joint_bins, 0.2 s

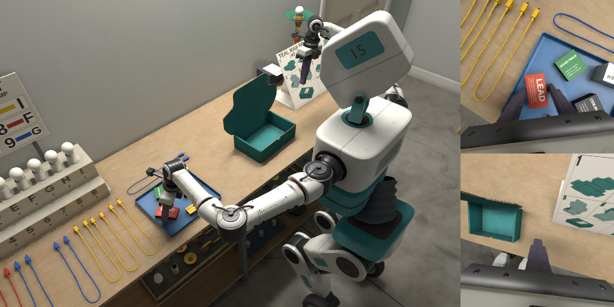R joints 109 52 -82 88 -71 106 -138, 473 -267 963, 1 18 -98, -1 -98 -18, 0. L joints 89 79 -90 87 -101 77 -135, 488 556 771, 23 15 -96, 57 -82 0, 62. Torso joints 202. Base. Camera -308 919 1858, 54 -48 -69, -71 -71 -6

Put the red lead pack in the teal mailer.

128 128 128 128 128 128 128 0 128 128 128 128 128 128 128 78 128 128 128 128
